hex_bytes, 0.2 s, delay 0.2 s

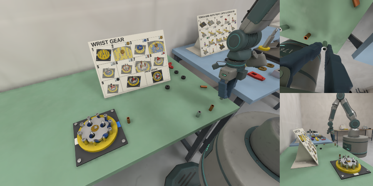R 394 428 424, 10 98 -16, 87 -1 48, 14. Camera 499, -2 69 72, 100 4 0

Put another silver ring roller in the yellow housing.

9745DF7567907ED5F6E5D
